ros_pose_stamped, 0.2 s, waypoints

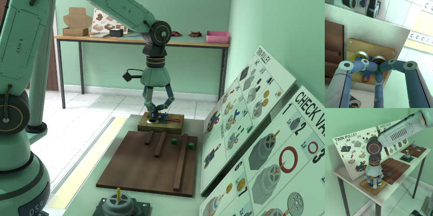R 331 251 42, 1 1 -100, 14 99 1, 8, tips 0 -12 131, 10 6 131, -11 6 131. Base. Camera 598 -665 397, -24 91 -34, 96 27 3
pose: {position: {x: 0.3307, y: 0.2506, z: 0.0421}, orientation: {x: 0.069, y: 0.998, z: 0.003, w: 0.003}}
gripper: {position: 0.0084}
thumb: {thumb_x: 0.0000, thumb_y: -0.0124, thumb_z: 0.1313}
index: {index_x: 0.0105, index_y: 0.0058, index_z: 0.1313}
middle: {middle_x: -0.0106, middle_y: 0.0062, middle_z: 0.1310}
base: {forward: 0.0000, left: 0.0000, turn_left: 0.000}

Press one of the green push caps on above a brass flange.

pose: {position: {x: 0.3315, y: 0.2500, z: 0.0361}, orientation: {x: 0.070, y: 0.998, z: 0.002, w: 0.004}}
gripper: {position: 0.0000}
thumb: {thumb_x: 0.0000, thumb_y: -0.0014, thumb_z: 0.1242}
index: {index_x: -0.0049, index_y: -0.0028, index_z: 0.1184}
middle: {middle_x: 0.0044, middle_y: -0.0031, middle_z: 0.1191}
base: {forward: -0.0001, left: -0.0001, turn_left: 0.000}
